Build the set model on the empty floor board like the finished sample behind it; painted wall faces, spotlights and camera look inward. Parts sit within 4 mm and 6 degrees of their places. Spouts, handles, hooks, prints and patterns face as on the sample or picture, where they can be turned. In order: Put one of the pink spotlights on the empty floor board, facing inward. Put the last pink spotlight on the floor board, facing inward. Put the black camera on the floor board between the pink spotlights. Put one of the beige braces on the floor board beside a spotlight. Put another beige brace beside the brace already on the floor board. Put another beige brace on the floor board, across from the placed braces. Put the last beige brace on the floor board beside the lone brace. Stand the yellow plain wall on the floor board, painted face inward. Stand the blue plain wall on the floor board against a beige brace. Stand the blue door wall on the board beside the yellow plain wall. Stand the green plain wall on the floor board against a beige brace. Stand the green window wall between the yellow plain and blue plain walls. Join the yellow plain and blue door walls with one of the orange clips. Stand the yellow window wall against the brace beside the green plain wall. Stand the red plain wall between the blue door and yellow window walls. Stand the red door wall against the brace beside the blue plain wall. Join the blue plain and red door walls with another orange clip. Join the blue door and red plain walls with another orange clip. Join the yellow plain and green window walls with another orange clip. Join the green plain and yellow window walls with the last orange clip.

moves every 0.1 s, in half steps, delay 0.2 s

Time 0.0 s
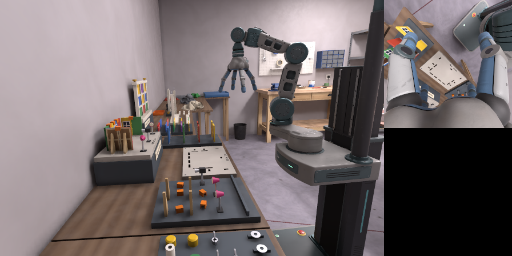C514 R555527540500600500511500401161t500407658i593500658m500593658r407500658e619488521

hold
R500494500
R500480500e500482500
R500464500e500464500
R500454500e500454500
R500452500e498456499
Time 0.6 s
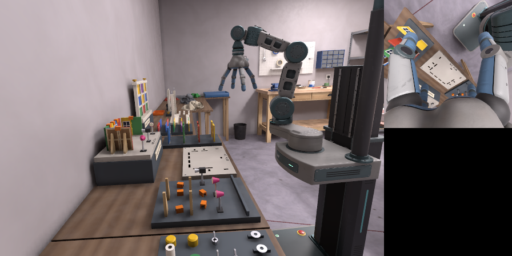C514 R554523540500600500511500401161t500407658i593500658m500593658r407500658e619484521

R500456500e500458500
R500468500e504460501
R500486500
hold
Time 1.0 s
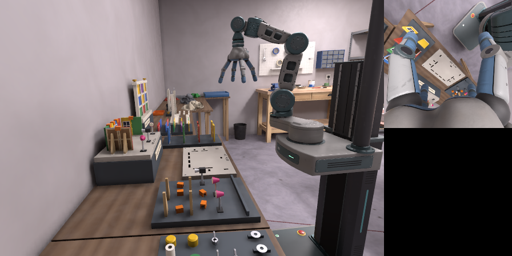C514 R555514540500600500511500401161t500407658i593500658m500593658r407500658e619475521

hold
hold
hold
B500500499
B501500490
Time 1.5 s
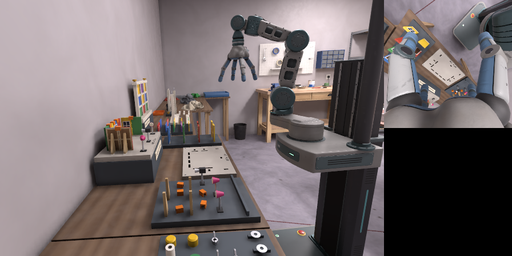C514 R555513540500600500511500401161t500407658i593500658m500593658r407500658e619474521

B502500476
B503500459
R502500501 B504500446
R502500501 B505500437
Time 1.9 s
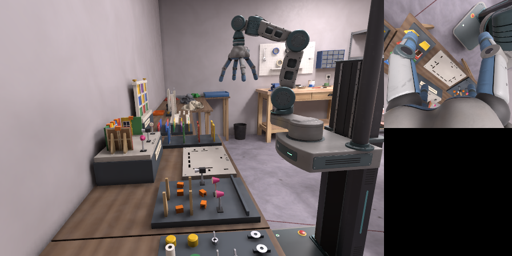C514 R557513545500600500504500400161t500407658i593500658m500593658r407500658e621474522

B506500433
B506500432
B506500434
B505500441
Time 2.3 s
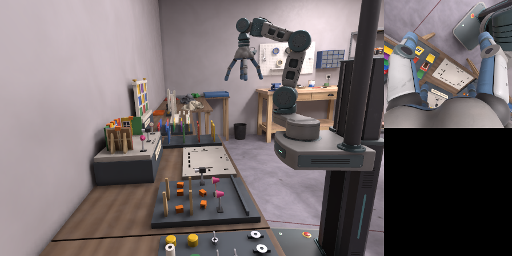C514 R568513560500600500484500401161t500407658i593500658m500593658r407500658e626474524

B504500452
B503500465
B502500481
B502500498
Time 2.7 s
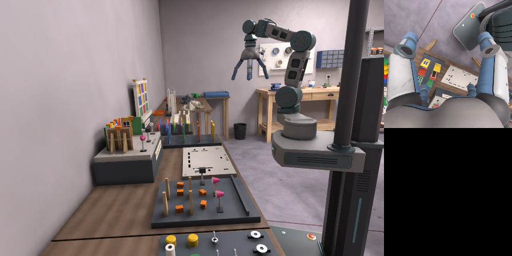C514 R579513569500600500469500405161t500407658i593500658m500593658r407500658e630474525

R498500499 B508500517
B516501536
R493500500 B523501551
R494500498 B528502559
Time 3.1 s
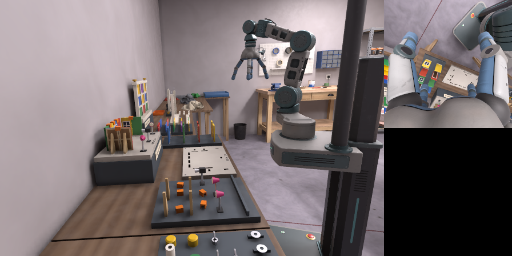C514 R572513568500600500473500404161t500407658i593500658m500593658r407500658e625474526

B529502560
B527501556
B523501545
B516501532
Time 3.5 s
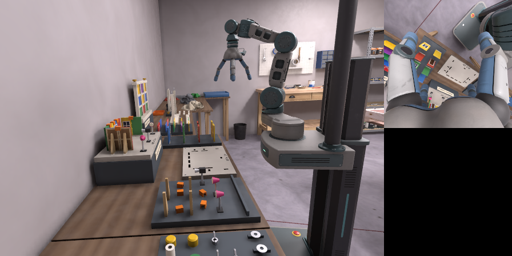C514 R548514560500600500489500401161t500407658i593500658m500593658r407500658e610474528

B507500514
R506498502
hold
hold
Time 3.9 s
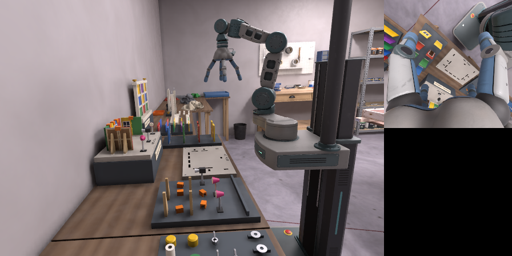C514 R538513555500600500497500400161t500407658i593500658m500593658r407500658e599474527

hold
hold
R500500500
hold
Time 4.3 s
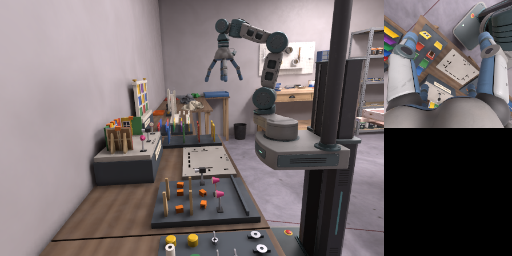C514 R538513555500600500497500400161t500407658i593500658m500593658r407500658e599474527

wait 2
Ri502500499r498500499
Ri509500496r491500496
Ri515500492r485500492
Ri524500485r476500485
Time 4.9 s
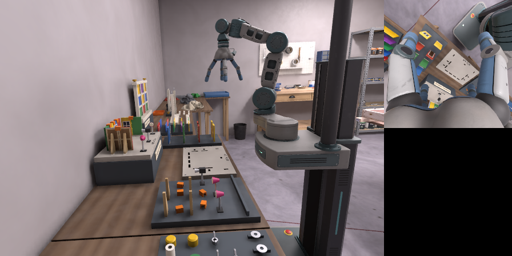C514 R538513555500600500497500400161t500407658i593500657m500593658r407500658e599474527

Ri517500489r483500489
Ri514500490r486500490
Ri508500494r492500494
hold
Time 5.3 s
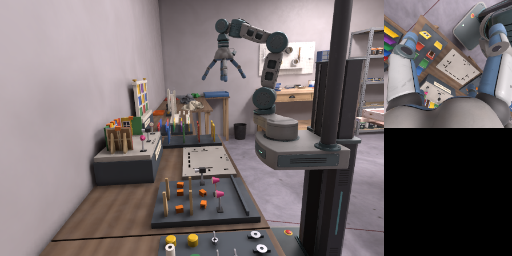C514 R538513555500600500497500400161t500407658i613500646m500593658r387500646e599474527

Ri504500497r496500497
R499500502t500511500i504500497m500490500r496500497
R497500505t500512500m500488500
R495500504t500511500m500489500
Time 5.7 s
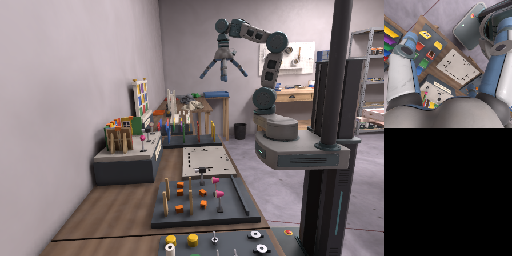C514 R538513555500600500497500400161t500407658i622500640m500593658r378500640e599474527

Rt500510499m500490499
R500500500t500511500m500489500
Rt500511500m500489500
Rt500512500m500489500
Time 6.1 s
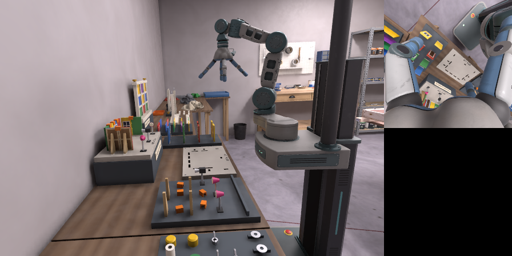C514 R537513555500600500497500400142t500420658i624500638m500581658r376500638e598474528

Rt500511500m500489500
R498500499t500511500m500489500
R492502497500502500500t500512500m500489500
R479506491500506500500t500512500m500489500
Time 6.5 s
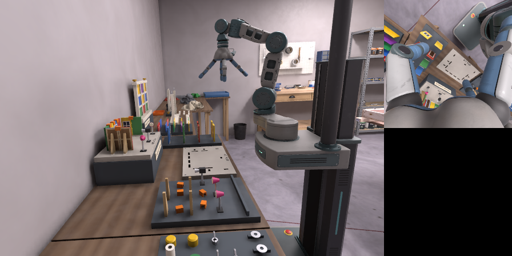C514 R537513556500600500497500400114t500435658i624500638m500568658r376500638e599474528

R465512484500510500500t500512500m500489500
R452518475500514500500t500512500m500488500
R440522465502520501500t500512500m500488500
R428526452501524503500t500513500m500488500
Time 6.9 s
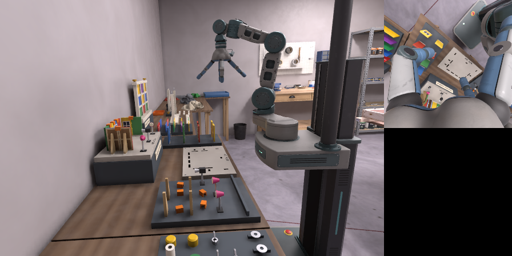C514 R532515553500600500492500400084t500451658i624500638m500554658r376500638e594474528

R420532440499526502500t500512500m500487500
R414538426499530502500t500506500m500487500e442498486
R410540411501532503500t500502499m500497499e438500478
R409544394499536504500t500509497i498500502m500488496r502500502e437500475
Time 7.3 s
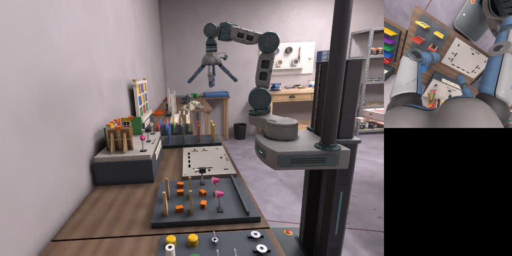C514 R519520544500600500476500403059t500464658i624500638m500542658r376500638e587474528

R417548380498538503500t500502500i499500500m500496500r501500500e435498471
R424552365498540503500t500506498i499500501m500489497r501500501e435498464
R434554350496542502500t500510496i496500504m500482493r504500504e436498455
R447554342496542502500t500498501i501500499m500502501r499500499e439500447
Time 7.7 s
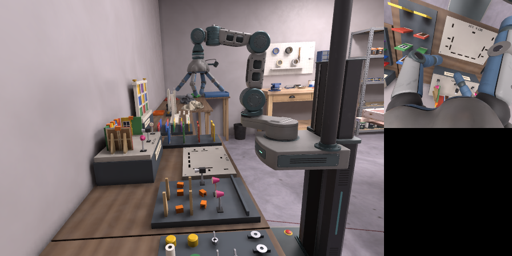C514 R500530522498600500452499412041t500472656i623500639m500531656r377500639e573473523

R463554336494542501500e445500442
R479554330493542503500e452500435
R496554329493542500500t500496501e460500430
R513552333493542500500e466500429
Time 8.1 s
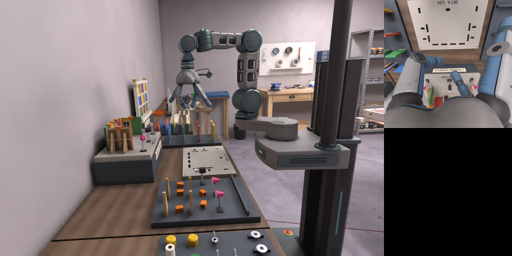C514 R489541489498600499428498431035t500472656i623500640m500526655r377500639e559473511

R524550341494540498500e473500429
R538548350492538497500e480500429
R548546363492536497500e488502432
R553540377493534496500e496502437
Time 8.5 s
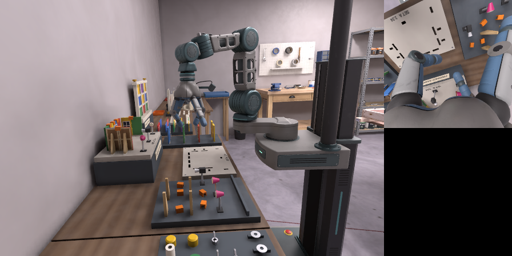C514 R492554450498600496409496460044t500468657i624500638m500531657r376500638e550473491

R556536393495530497500e500502442
R554532408495526497500e503500449
R550526425495522497500e504500457
R543520442495518497500
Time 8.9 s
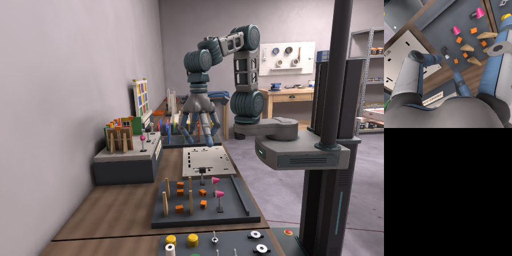C514 R503563425499600493401498483045t500468657i624500638m500532657r376500638e550474478

R535516458498512496500
R523510472499508497500
R512504486
hold
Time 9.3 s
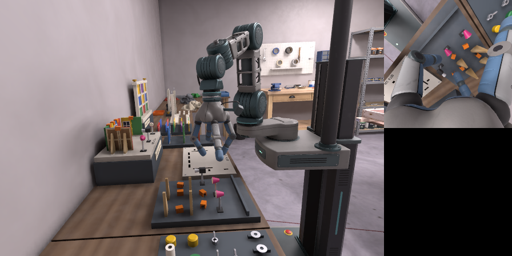C514 R512567413500600492400500495045t500468657i624500638m500532657r376500638e550474472

hold
hold
R500500500
R500502500
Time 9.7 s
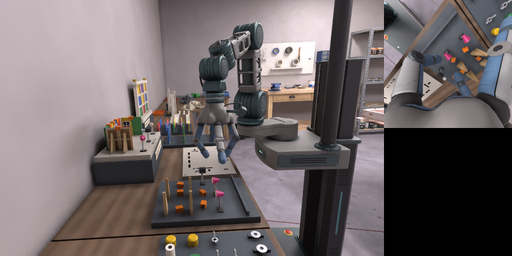C514 R513567412500600492400500496045t500468657i624500638m500532657r376500638e551474472

R498514499
R494530498499498502500
R494548498
R497560501
R500560500
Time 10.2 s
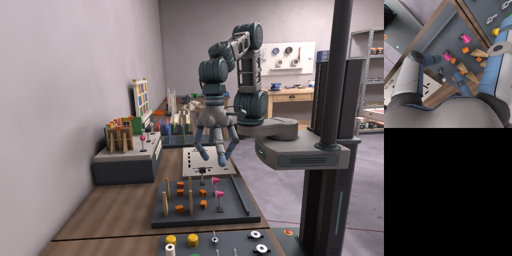C514 R512570412500600491400500495045t500468657i624500638m500532657r376500638e550474471

R502554501
R502546501
R500536500
R500526500
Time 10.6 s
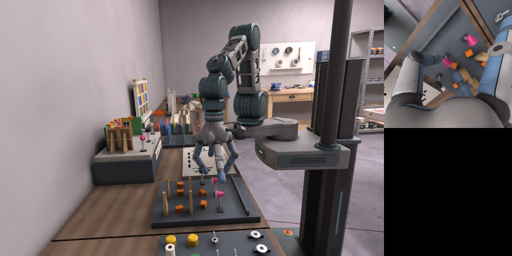C514 R512584412500600491400500495045t500468657i624500638m500532657r376500638e545476464

R500516500
R500508500
hold
hold
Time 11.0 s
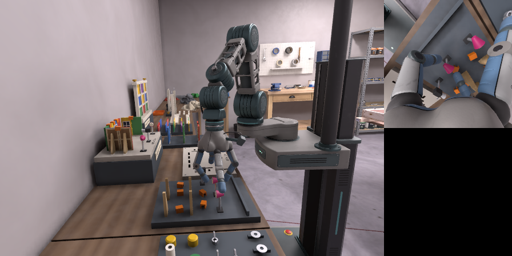C514 R512589412500600491400499495045t500468657i624500638m500532657r376500638e543477462

R500500500499498497500t500503500m500497500
R499502502t500505500m500495500
R499504502
R502504501t500505500m500495500
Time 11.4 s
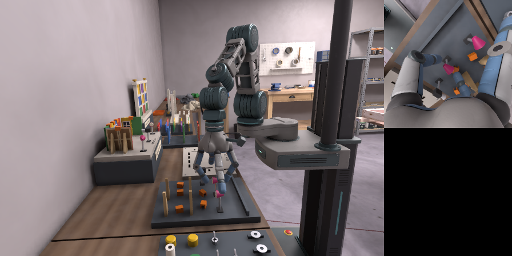C514 R512589412501600491400500495044t500469657i624500638m500531657r376500638e543477462

Rt500505500m500495500
Rt500505500m500495500
Rt500505500m500495500
Rt500505500m500495500
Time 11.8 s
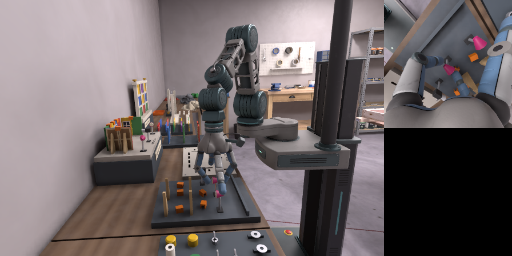C514 R512590412501600491400501494032t500475657i624500638m500525657r376500638e543477462

Rt500505500m500495500
R500498500t500505500m500495500
R500488500t500509495i499500501m500485492r501500501
R499476502t500519488i496500504m500470481r504500504
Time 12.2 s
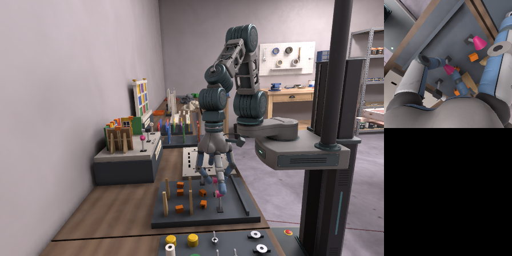C514 R512590412501600491400501494022t500481658i624500638m500521658r376500638e543477462

R499456504t500526482i493500506m500460469r507500506
R501438510500496500500i493500506m500462471r507500506
R504430534500486500500i493500506m500461471r507500506
R506434559500476500500i493500505r507500505
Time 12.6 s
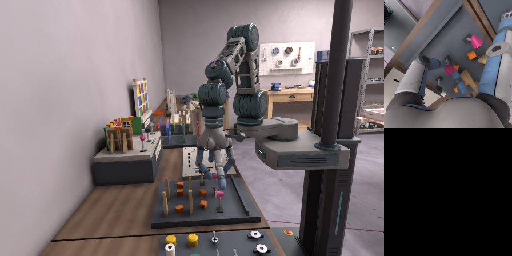C514 R512583413501600491400500494017t500483656i619500642m500519657r380500642e546475467

R507448579500468500500t500525485i493500505r507500505
R510464586503464499500
R511478589503462499500i493500505r507500505
R511486592501462498500
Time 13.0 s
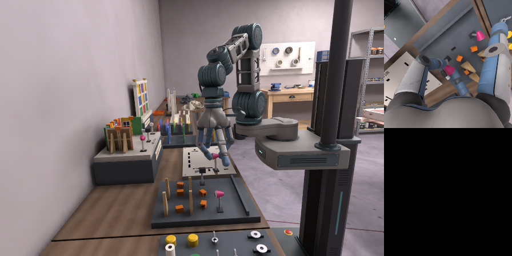C514 R513571423502600490402500479017t500483656i612500648m500519657r388500648e552473480

R510492593501462498500
R510496593501462498500i501500499r499500499
R511500592501464498500
R511502592500464500500
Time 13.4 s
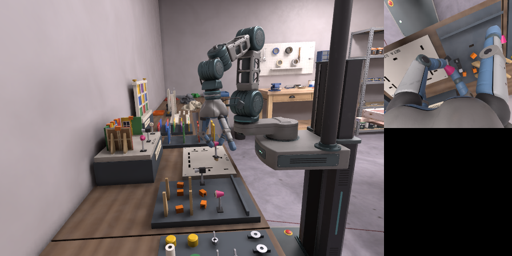C514 R515567443504600492412500453017t500483656i606500652m500519657r394500652e559473495

R510504593502462501500r500500499
R510504593503462499500r502500501e526502551
R510506590501464498500t500524485m500461470r503500502e518498555
R510508590501464498500r506500503e516496559
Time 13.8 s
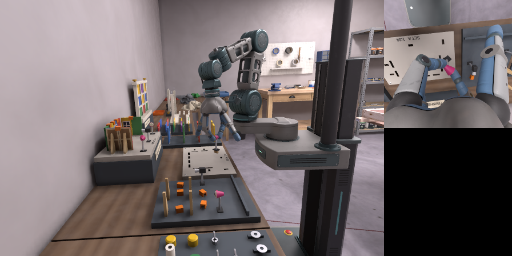C514 R518568465506600494431500428017t500483656i608500651m500519657r392500651e567475510

R511508592500462500500e518496555
R511508592502462501500r502500501e520496549
R510510590502464501500r504500502e524496540
R510512590500464500500e525496531
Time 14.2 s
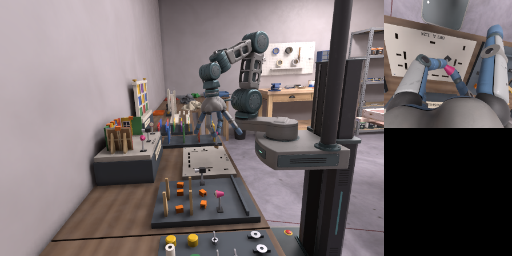C514 R520569484508600495453500412017t500483656i609500651m500519657r398500654e571474521

R510512590500462500500e525498524
R511514592502462501500e523498520
R511520592503464499500e518498517
R510524590503466499500e510500514
